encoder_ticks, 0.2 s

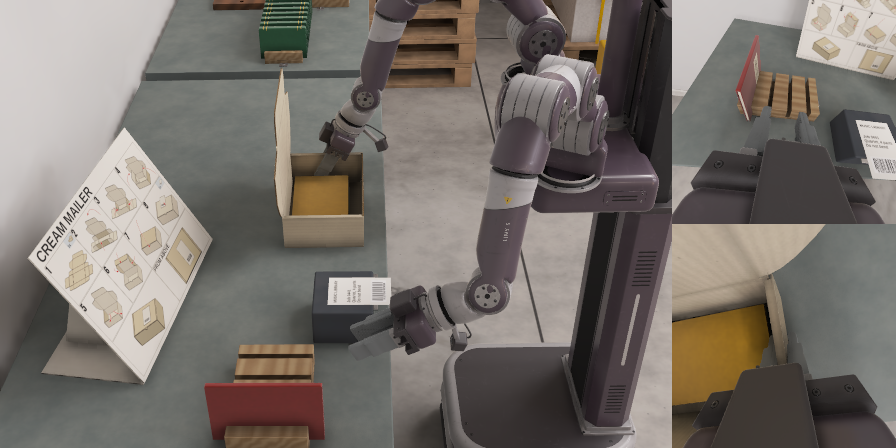R joints -6 33 43 87 13 -12 -8, 525 -150 32, 47 0 -88, 0 -100 0, 13. L joints 62 43 20 94 -78 -54 22, 442 537 148, 87 -3 -49, -6 -100 -3, 37. Torso joints 717. Base. Camera 439 1548 1103, 3 -81 -58, -100 -1 -3
1980,2422,2541,3038,2201,1915,1961,13,2757,2542,2277,3123,1162,1437,2304,37,717,0,0,2048

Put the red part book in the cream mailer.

1980,2425,2536,3038,2209,1921,1953,0,2775,2662,2211,2985,1089,1456,2442,37,717,0,0,2048
